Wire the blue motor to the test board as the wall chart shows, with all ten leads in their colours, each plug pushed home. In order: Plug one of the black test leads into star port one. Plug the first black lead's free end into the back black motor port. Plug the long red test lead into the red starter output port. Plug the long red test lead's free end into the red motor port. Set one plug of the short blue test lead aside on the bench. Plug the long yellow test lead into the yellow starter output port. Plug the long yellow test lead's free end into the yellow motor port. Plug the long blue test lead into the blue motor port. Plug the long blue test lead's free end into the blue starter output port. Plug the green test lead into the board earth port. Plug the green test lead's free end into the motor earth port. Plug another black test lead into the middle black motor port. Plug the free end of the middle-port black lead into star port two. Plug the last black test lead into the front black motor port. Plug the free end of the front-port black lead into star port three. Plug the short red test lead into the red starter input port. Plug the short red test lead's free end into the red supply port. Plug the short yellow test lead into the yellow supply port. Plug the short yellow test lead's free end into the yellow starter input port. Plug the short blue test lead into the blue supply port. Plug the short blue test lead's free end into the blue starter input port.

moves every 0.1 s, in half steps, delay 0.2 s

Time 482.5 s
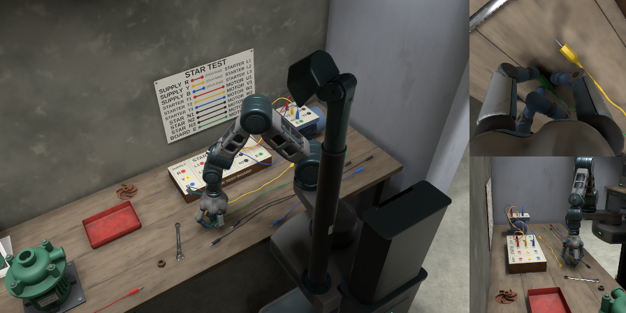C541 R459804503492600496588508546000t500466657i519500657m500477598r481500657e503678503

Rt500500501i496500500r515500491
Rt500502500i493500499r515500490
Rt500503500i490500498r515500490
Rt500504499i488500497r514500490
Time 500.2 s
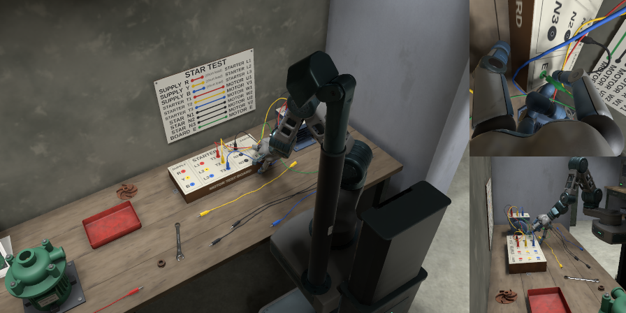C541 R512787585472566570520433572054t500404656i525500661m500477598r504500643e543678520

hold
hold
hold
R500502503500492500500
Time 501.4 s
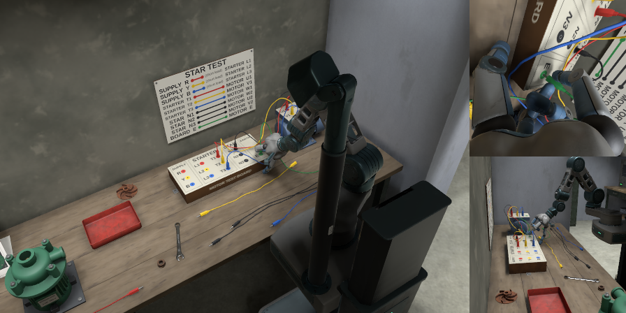C541 R512787586453566559498432574054t500404656i525500661m500477598r504500643e558677527

R497506495501532498500e438510472
R498506496501532498500
R498504499500530500500
R497504500500524500500
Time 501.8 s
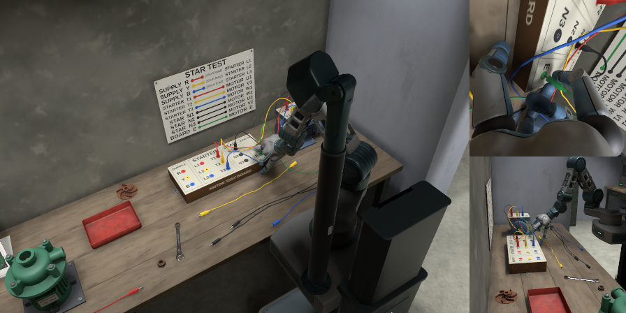C541 R511788585464566566511433574054t500404656i525500661m500477598r504500643e549678524

R500502500501514498500
R502504501501498498500
R502504504500486497500
R502504504498480499500
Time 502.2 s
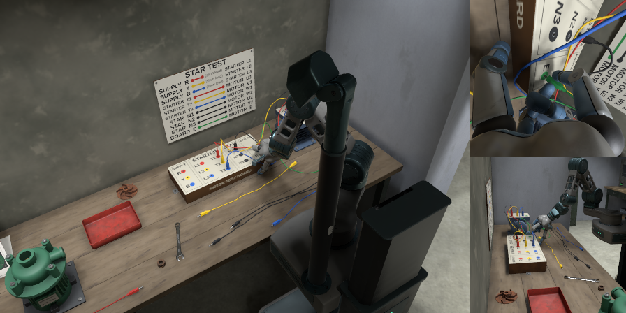C541 R512788585474566571522433571054t500404656i525500661m500477598r504500644e542679520

R502502504500482500500
R502502504500488500500
hold
hold
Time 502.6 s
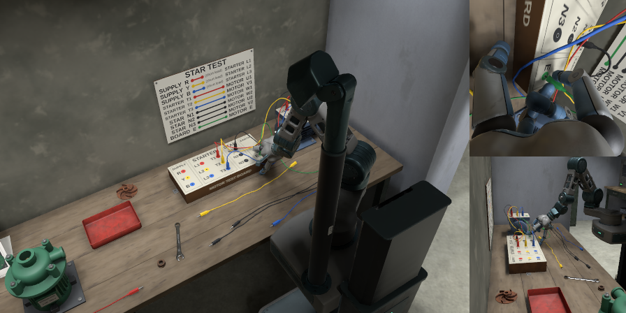C541 R512788585467566567514433573053t500404656i525500661m500477598r504500644e547678523

Rt500499500
hold
R502502504494492501500
R502502507490482499500t500498500
R501502508493476499500t500499500
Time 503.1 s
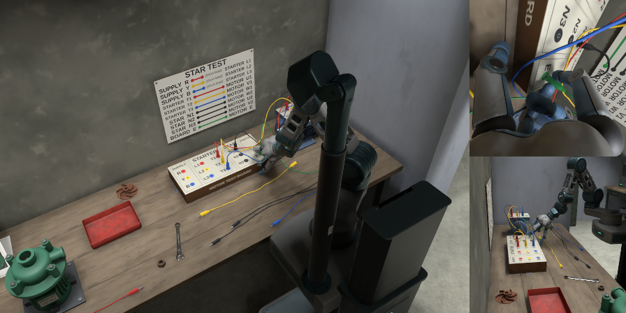C541 R512788585465566566512433573054t500404656i525500661m500477598r504500644e548678523

R501502508497478500500
R500502503500498500500
R500504500500518500500
R497504497500530500500
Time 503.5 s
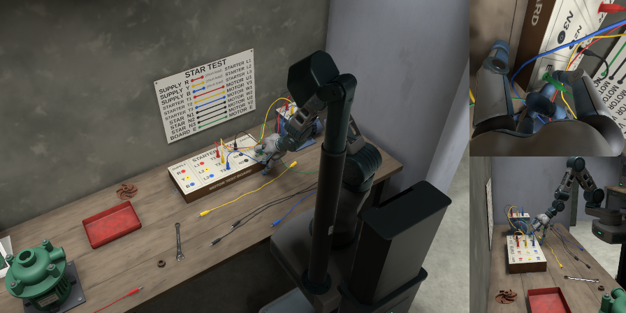C541 R512789586457569558501436577055t500403656i525500661m500477598r504500643e557677527

R497504497500532500500
R499504502500516500500
R499502504500498500500
R501502506500492500500
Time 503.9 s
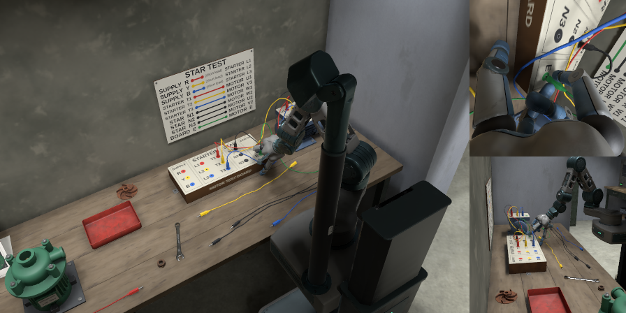C541 R512789585466569564514436576055t500403656i525500661m500477598r504500643e548677524

hold
hold
hold
Rt500501500i508500500r491500507
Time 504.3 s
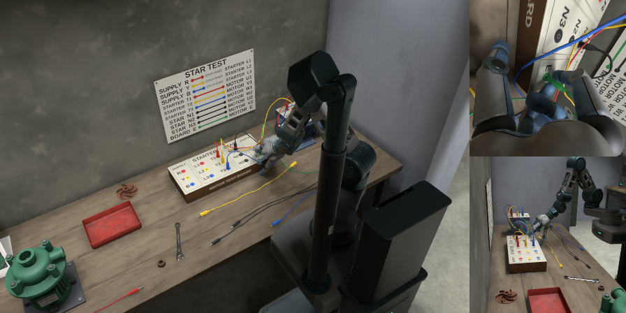C541 R512789585465569563512436576055t500403656i525500661m500477598r504500643e549677525

Ri509500500r489500508
Rr486500509
Rr492500506
Ri499500500r498500503
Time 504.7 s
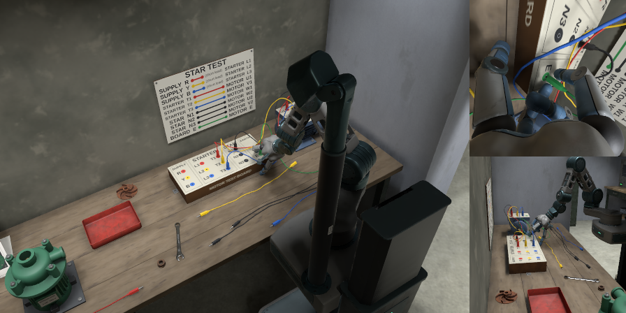C541 R512789586465569563512437576054t500404656i531500661m500477598r497500649e549677525

Ri497500500r503500500
Rr504500499
Ri498500500
hold
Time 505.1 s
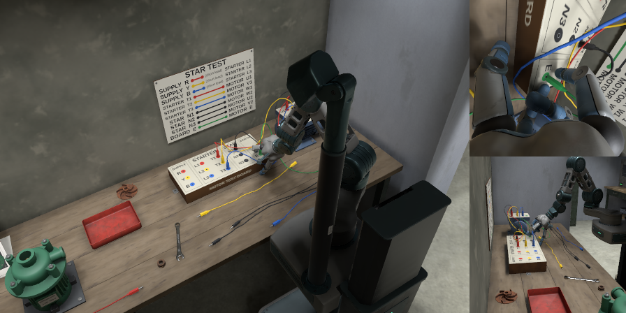C541 R512789586465569563512437576054t500404656i532500661m500477598r493500653e549677525

Ri499500500
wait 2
R501492498
R501486498
R501484498i501500499
R500484497i503500498r501500501
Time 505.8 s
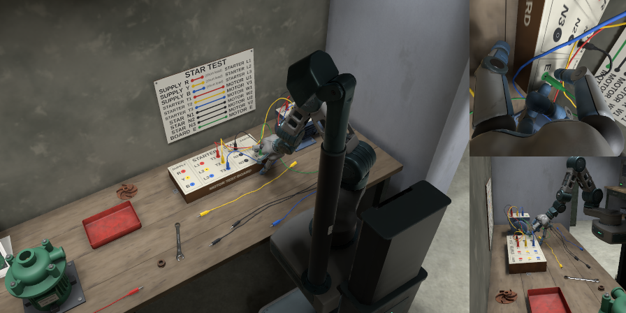C541 R512788586465569563512436576054t500404656i530500661m500477598r495500652e550677525

Ri504500498
Ri502500498
hold
Ri500500499
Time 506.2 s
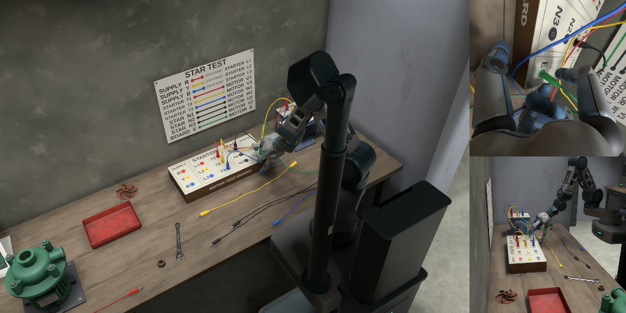C541 R512786585465569563512436576054t500404656i533500659m500477598r496500653e552675523

Ri496500499r489500503
Rr491500502
Rr491500502
Rr490500502
Rr490500502
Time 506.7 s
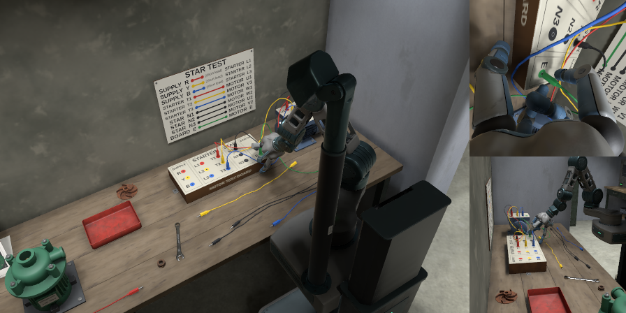C541 R512786585465569563512436576054t500404656i530500658m500477598r488500655e552675523

hold
hold
hold
hold
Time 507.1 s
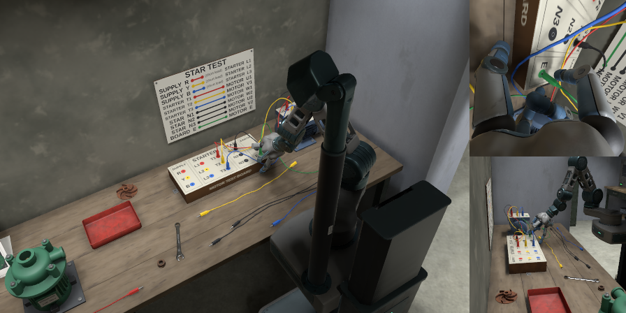C541 R512786585465569563512436576054t500404656i529500658m500477598r478500657e552675523

hold
R496494502493502489500
R493490502485504480500
R489488501482506475500
R489488501481506473500
R489486501481506473500
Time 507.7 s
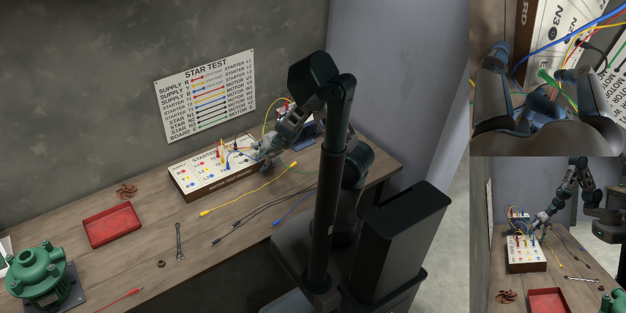C541 R511785585471574560509439579054t500404656i529500657m500477598r478500657e552673522

R490488502482506475500
R490488502482506475500
R490490502482506477500
R493494502489504485500
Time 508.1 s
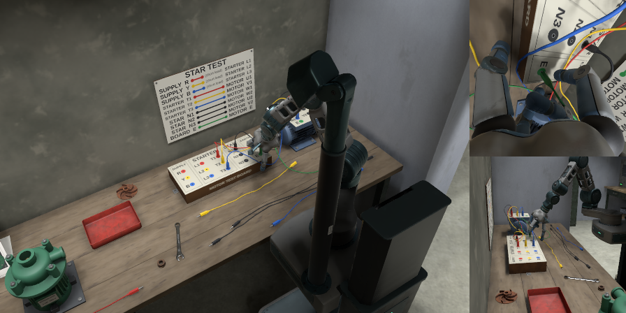C541 R509783585488586550502450586054t500404656i529500657m500477598r478500657e549671521

hold
hold
hold
R500500500
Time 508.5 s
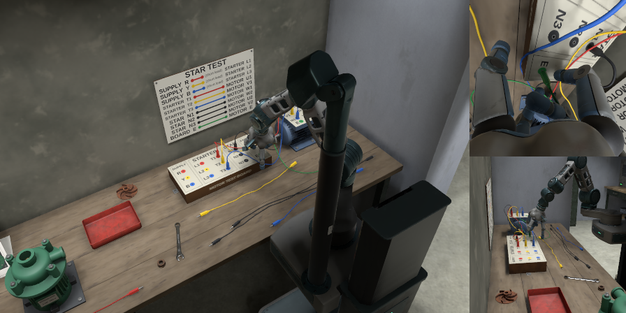C541 R508781586499590543499457590054t500404656i529500657m500477598r478500657e544672522

Ri493500501r510500498
Ri485500494r516500492
Ri484500493r516500492
Ri484500492r515500491
Ri488500495r513500493
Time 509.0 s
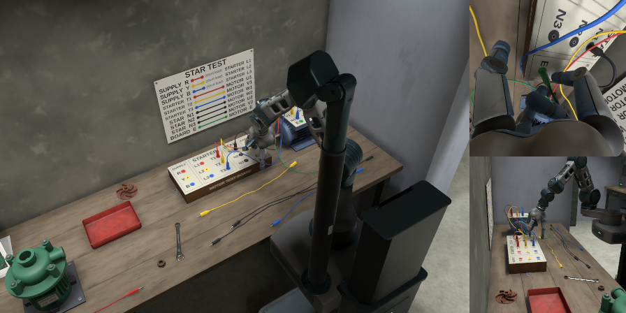C541 R508781586499590543499457590054t500404656i519500655m500477598r489500653e544672522

Ri489500495r512500493
Ri488500494r512500493
Rr513500492
hold
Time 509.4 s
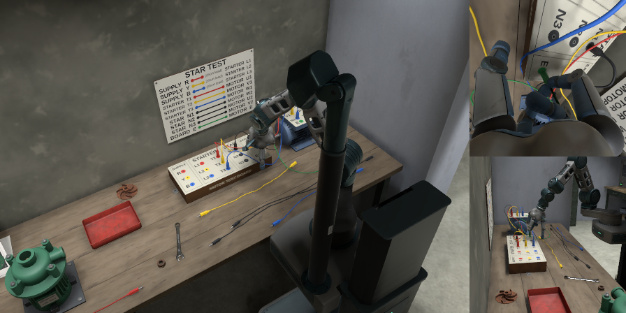C541 R508781586499590543499457590054t500404656i512500652m500477598r495500650e544672522

Rr513500491
Rr513500491
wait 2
R500506500
R500512500
R501518498r514500490
R501524498498500499500
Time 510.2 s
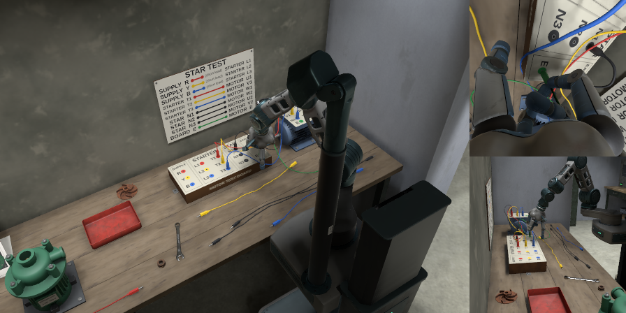C541 R508781586499590543499457590054t500404656i512500652m500477598r496500650e544672522

R500530500r514500490
R500532500
R500534500
R499536502
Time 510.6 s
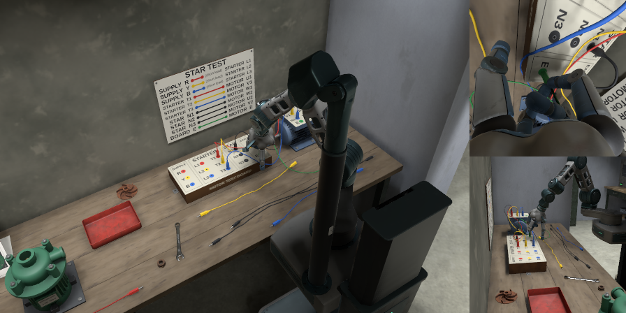C541 R508782586499590544500456590054t500404656i512500651m500477598r496500649e544672523

R499536502
R499538502
hold
hold
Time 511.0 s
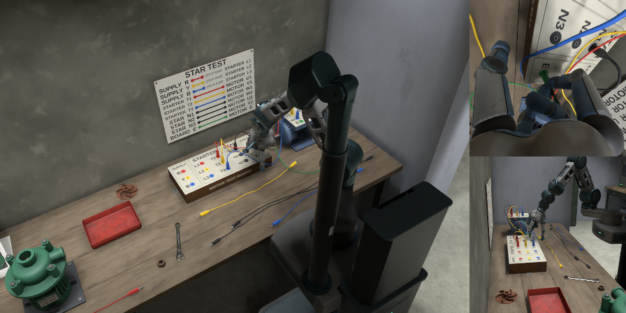C541 R509784585498590544500456590054t500404656i511500651m500477598r496500649e543673524

R500530500
R500524500
R500518500
R500512500
R499512502
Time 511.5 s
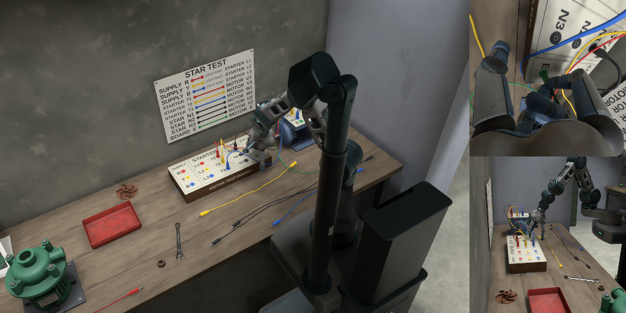C541 R509784585498590544500456590054t500404656i511500651m500477598r495500648e543673523

R499512502
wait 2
Ri507500499r491500502
Rr492500501
Ri507500499r492500501
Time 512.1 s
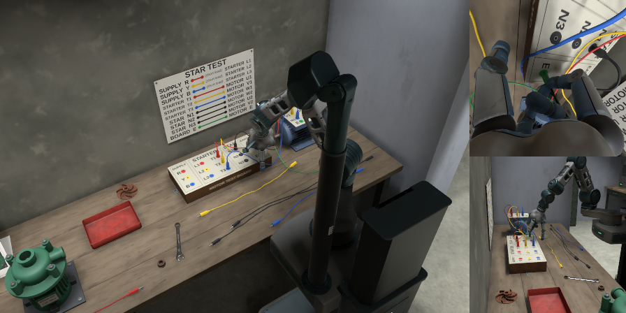C541 R509783585499590543499457590054t500404656i511500651m500477598r496500649e543672523

Ri507500499r490500503
Ri506500501r488500504
Ri503500504r490500505
Ri495500501r498500503
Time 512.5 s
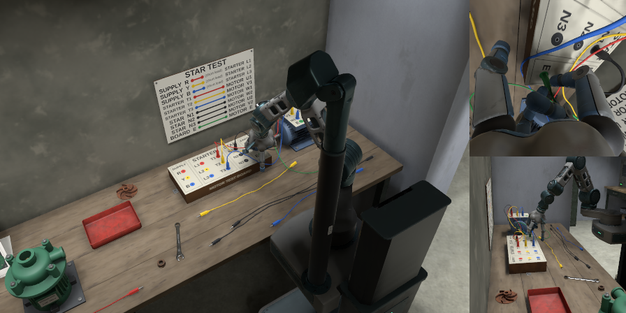C541 R508785586499590543499457590054t500404656i519500650m500477598r486500651e543673524

Ri493500501r502500502
Ri495500501r502500502
Ri498500502
Ri500500503r500500502
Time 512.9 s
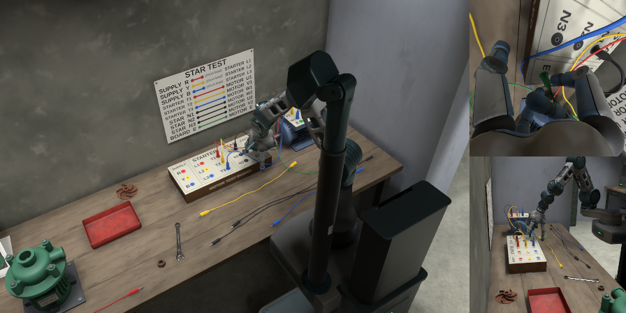C541 R508785586499590543499457590054t500404656i518500652m500477598r479500655e543673524

Ri502500503r500500501
R500498500i503500503
R500488497
R499472494
R499450492i501500501
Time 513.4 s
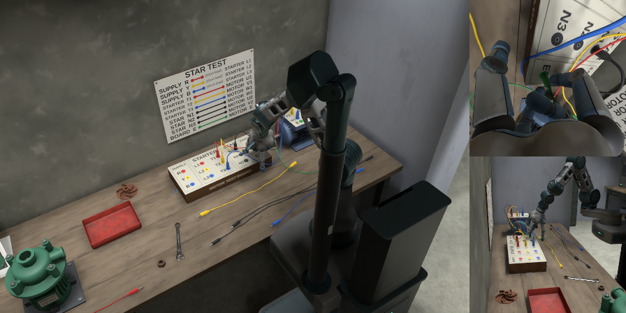C541 R508785586499590543499457590054t500404656i518500656m500477598r480500657e543673524

R501434490
R500418487
R500412487
R499428489
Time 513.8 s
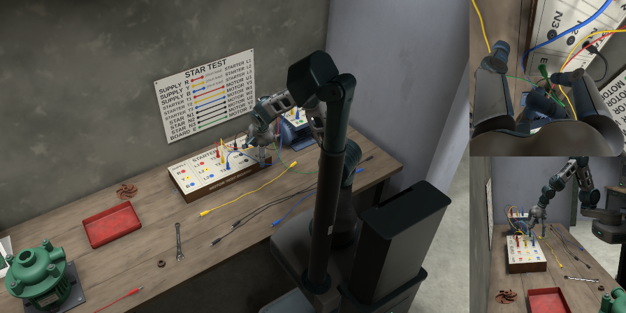C541 R508775584499590543499457590054t500404656i520500657m500477598r480500657e548669519

R499452492
R500476497
hold
hold
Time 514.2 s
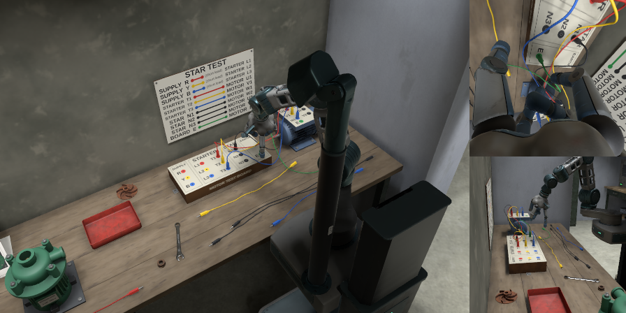C541 R509760581499590543499457590054t500404656i520500658m500477598r480500657e555665513

hold
Rt500507501
Rt500523506
Rt500532507
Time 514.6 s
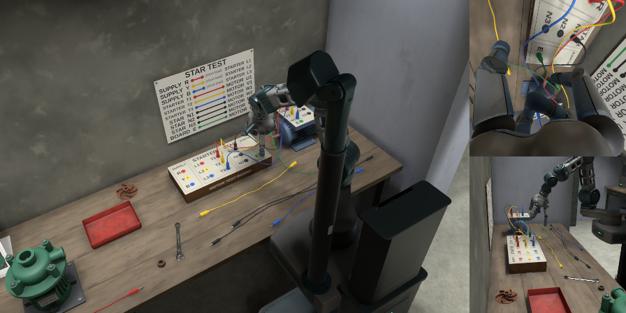C541 R509759581499591543499457591053t500404656i520500658m500477598r480500657e555665513

Rt500533504
Rt500529500
Rt500522497
Rt500517496
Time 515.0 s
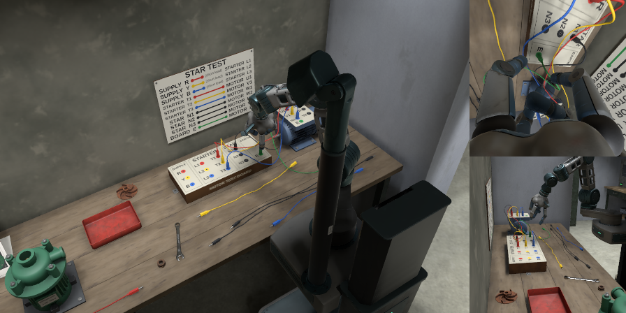C541 R509759581499590543499457590016t500442663i520500658m500477598r480500657e555665513

Rt500512495
Rt500507497
hold
hold
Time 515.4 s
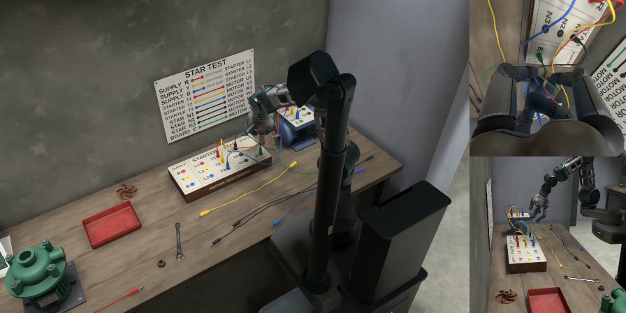C541 R509759581499590543499457590000t500464658i520500658m500477598r480500657e555665513

R513494503498494496500
R529490506498486493500
R548484511495476491500
R561480512493470486500
R567478514493468486500
